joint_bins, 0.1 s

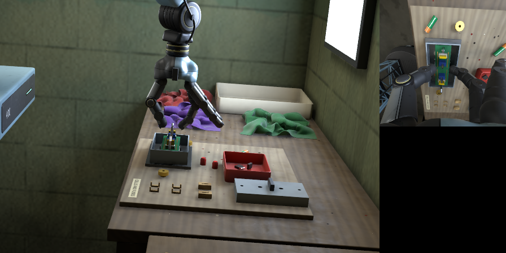R joints -36 32 3 117 -3 31 45, 512 363 909, 0 1 -100, 100 -7 0, 29, tips 0 -27 176, 30 120 161, 0 25 178, -30 122 159. Torso joints 518. Camera 444 -1261 1326, 7 96 -26, 100 -5 7

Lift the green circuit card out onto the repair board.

128 132 128 128 128 124 128 53 128 126 128 128 128 128 128 129 128 128 128 128 128
